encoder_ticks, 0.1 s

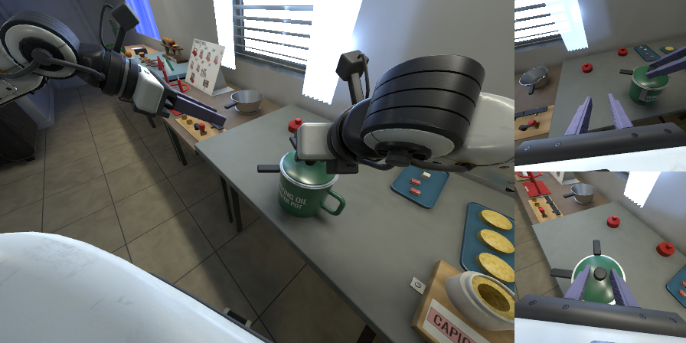R joints 89 17 -72 118 -124 94 71, 474 43 161, 62 27 -73, 40 -92 0, 47. L joints 79 94 -55 130 -82 55 9, 460 284 217, 69 -41 -60, -51 -86 0, 39. Torso joints 260. Base. Camera 145 33 412, 65 29 -70, 40 -91 0
3064,2242,1225,3388,635,3113,2853,47,2948,3113,1418,3522,1119,2676,2154,39,260,0,0,2048

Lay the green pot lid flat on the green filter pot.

3068,2242,1229,3389,642,3118,2854,47,2948,3113,1419,3522,1120,2676,2154,39,260,0,0,2048
